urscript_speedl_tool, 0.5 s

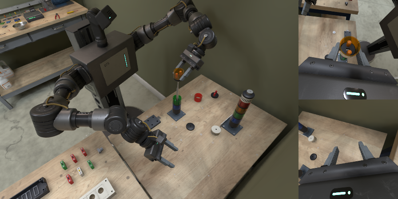R 43 675 297, 70 68 -22, -30 0 -95, 62. L 103 550 658, -65 68 -34, -46 0 89, 49. Base. Camera 862, -6 73 68, 100 8 0

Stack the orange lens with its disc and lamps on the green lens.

speedl(in_tool([0.000, 0.000, 0.000, 0.00, 0.00, 0.00]), a=5) # right
rq_move(111) # right
speedl(in_tool([-0.006, 0.002, 0.006, 0.00, 0.00, 0.00]), a=5) # left
rq_move(156) # left
set_base([0.000, 0.000, 0.000])
